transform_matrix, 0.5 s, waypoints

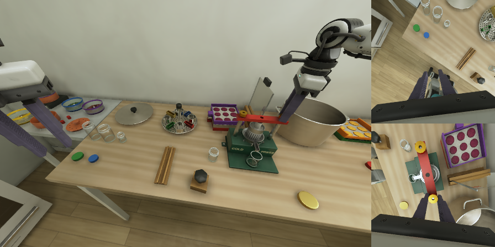R 532 -379 206, 0 0 -100, 87 -49 0, 29. L 333 301 277, 0 0 -100, 57 -82 0, 36. Base. Head 0 41. Camera 154 0 501, 75 0 -66, 0 -100 0
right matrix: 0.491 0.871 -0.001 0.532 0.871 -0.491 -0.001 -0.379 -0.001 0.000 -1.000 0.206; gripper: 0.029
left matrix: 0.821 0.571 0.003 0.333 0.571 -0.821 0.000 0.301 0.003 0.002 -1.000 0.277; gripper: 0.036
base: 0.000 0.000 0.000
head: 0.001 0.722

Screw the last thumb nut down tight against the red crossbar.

right matrix: 0.597 0.802 0.000 0.532 0.802 -0.597 0.000 -0.379 -0.001 0.000 -1.000 0.206; gripper: 0.020
left matrix: 0.821 0.571 0.003 0.333 0.571 -0.821 0.000 0.302 0.002 0.002 -1.000 0.277
